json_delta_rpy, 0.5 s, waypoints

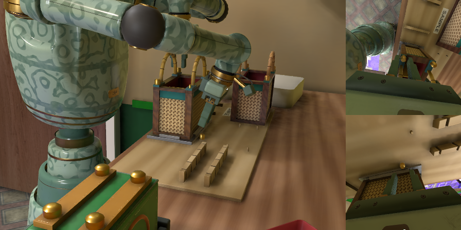R 449 -9 66, -30 -2 -95, 6 -100 0, 34. L 311 129 189, 0 4 -100, 100 6 1, 22. Base. Camera 753 -988 406, -36 88 -31, 92 39 3

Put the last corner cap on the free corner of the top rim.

{"right": {"position": {"x": 0.1, "y": -0.3, "z": -0.5}}, "left": {"position": {"x": 0.6, "y": -1.6, "z": -11.7}, "rotation": {"roll": 9.5, "pitch": 0.8, "yaw": 0.0}}, "base": {"forward": 0.1, "left": 0.1, "turn_left": 0.0}}
